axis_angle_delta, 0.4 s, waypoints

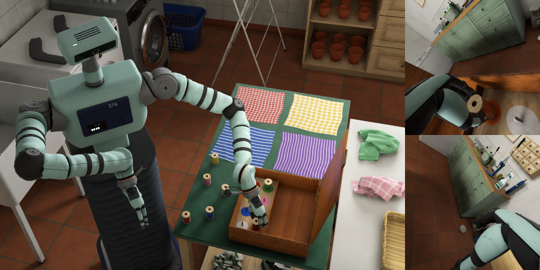R 404 4 270, 0 0 -100, 100 0 0, 81, tips 13 -10 103, 18 89 104, 3 90 105. L 482 413 83, 0 0 -100, -98 -20 0, 24, tips 13 -21 104, 18 -59 105, 3 -56 105. Base. Camera 1386 -110 1550, -68 25 -69, 39 92 -5

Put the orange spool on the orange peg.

left position: -0.1 0.0 -0.8; gripper: 0.9; thumb: 0.1 -1.0 -0.2; index: 0.0 0.8 -0.2; middle: 0.1 0.2 -0.1
base: 0.0 0.0 0.0
